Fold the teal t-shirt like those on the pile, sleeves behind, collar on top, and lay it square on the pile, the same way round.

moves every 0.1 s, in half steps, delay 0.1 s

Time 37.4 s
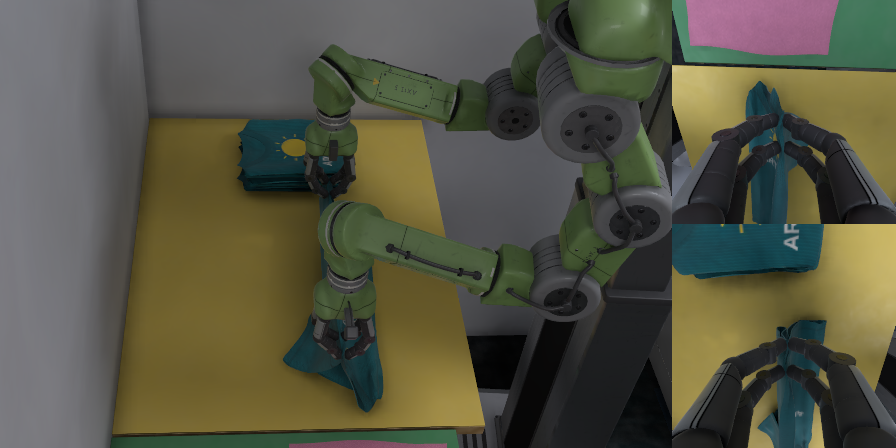C544 R515792571499600500600501507000t518497646i518512647m482510647r482494647e591742571 L520792478499600500400499493000t518503647i518488647m482490647r482507647e595742471

R528480502 L528480502
R528482502 L528482500
R528484502e520498499 L528484502
R528484502e520498499 L528486502
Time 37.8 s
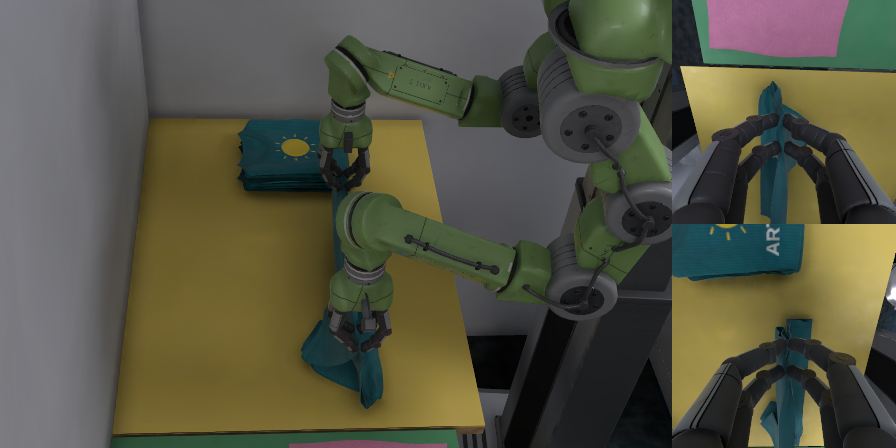C544 R521788571500600500600500507000t518497646i518512647m482510647r482494647e596740570 L526788479499600500400499493000t518503647i518488647m482490647r482507647e600741470

R528486502e520496499 L526486502
R526488502 L524486502
R524490502 L524490502
R522490501 L522490501
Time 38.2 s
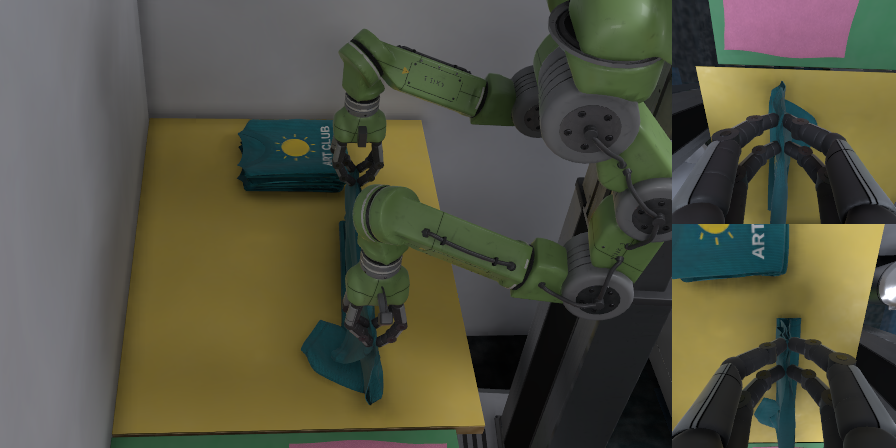C544 R527785572499600500600501507000t518497646i518512647m482510647r482494647e601739570 L531785479499600500400499493000t518503647i518488647m482490647r482507647e605739469

R520492501 L520492501
R518494501 L518494501
R510496501 L512496501500500498500
R504498500500500498500
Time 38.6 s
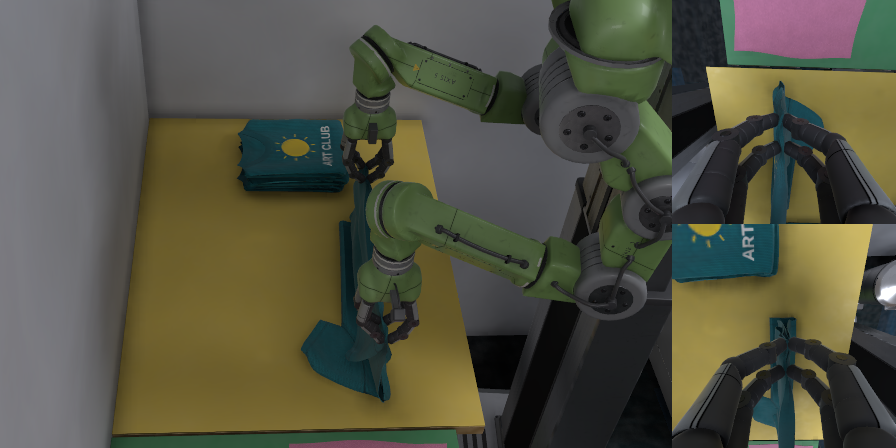C544 R531783572499600500600501507000t518497646i518512647m482510647r482494647e605738570 L535783479500600500400500493000t518503647i518488647m482490647r482507647e609737468

hold
hold
hold
R500500500
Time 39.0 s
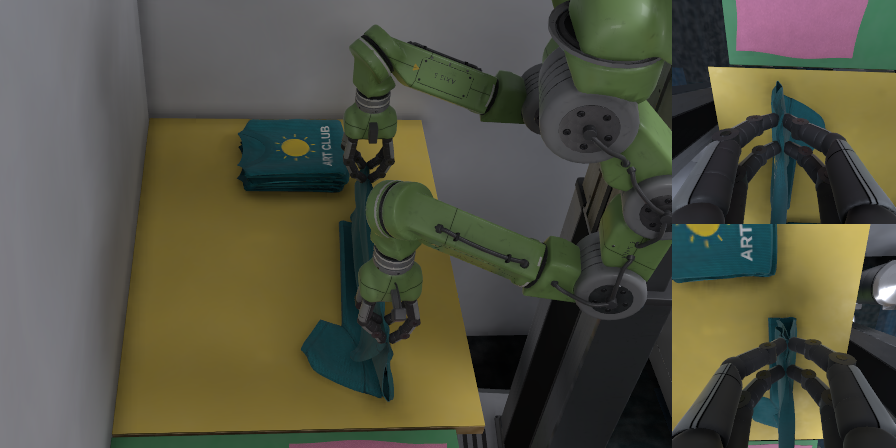C544 R531783572500600500600500507000t518497646i518512647m482510647r482494647e605738570 L535783479500600500400500493000t518503647i518488647m482490647r482507647e609737468

hold
hold
hold
hold
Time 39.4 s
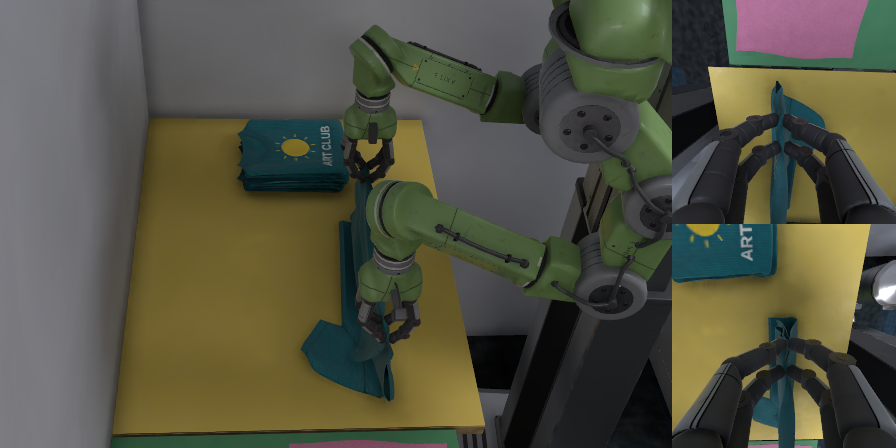C544 R531783572500600500600500507000t518497646i518512647m482510647r482494647e605738570 L535783479500600500400500493000t518503647i518488647m482490647r482507647e609737468

hold
hold
L500500500
R498502500 L498502500
R494506500 L494506498
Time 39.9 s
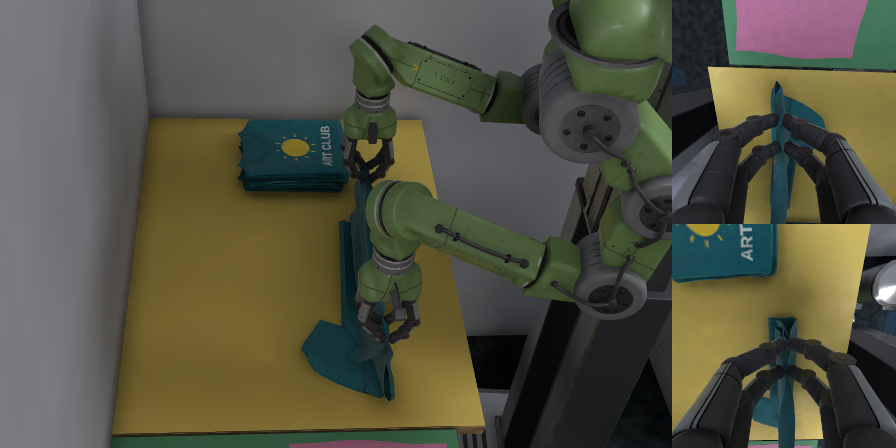C544 R531783572500600500600500507000t518497646i518512647m482510647r482494647e605738570 L535783479500600500400500493000t518503647i518488647m482490647r482507647e609737468

R492508499 L492508497
R492510499 L492510499
R492510499500500498500 L492510501500500498500
R492510501 L492510499
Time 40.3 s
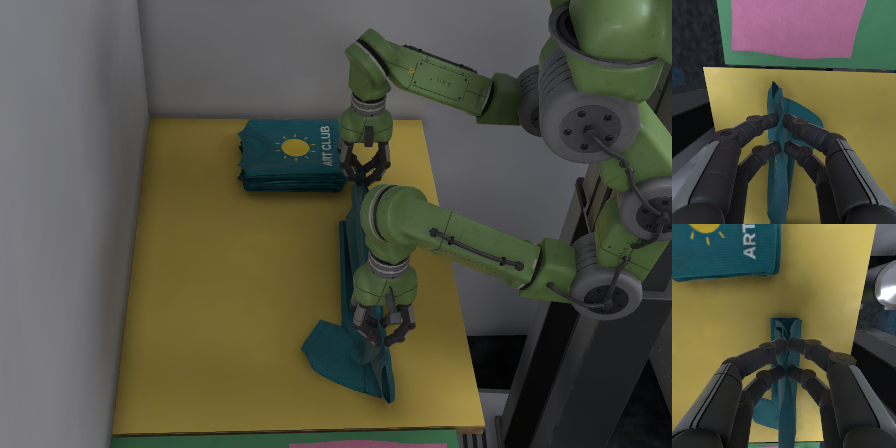C544 R529786572501600500600499507000t518497646i518512647m482510647r482494647e604739570 L534786479501600500400501493000t518503647i518488647m482490647r482507647e608738469

R490512501500500498500 L490512499500500498500
R490514499 L490514499
R490514499500500498500 L488514499500500498500
R488514499500500498500 L488514499
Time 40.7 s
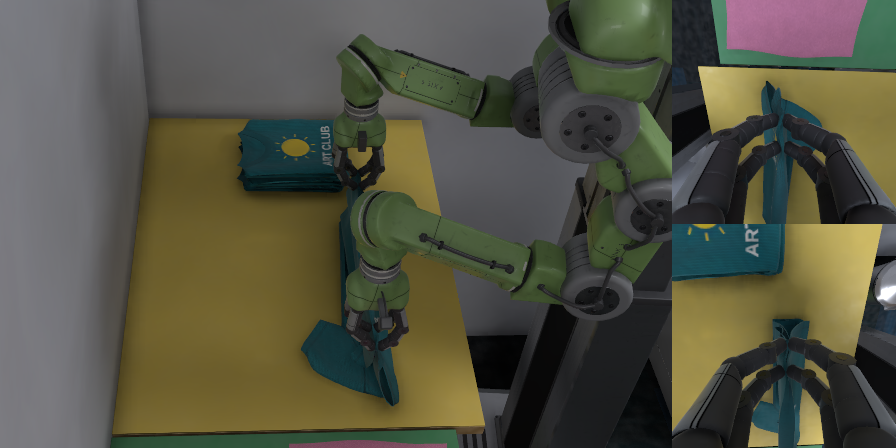C544 R527788572502600500600498507000t518497646i518512647m482510647r482494647e601740570 L531788479502600500400502493000t518503647i518488647m482490647r482507647e605739469

R488516499500500498500 L488516499500500496500
R488518499500500496500 L488518499
R488520499 L488520499500500496500
R488522499500500498500 L488522499500500496500
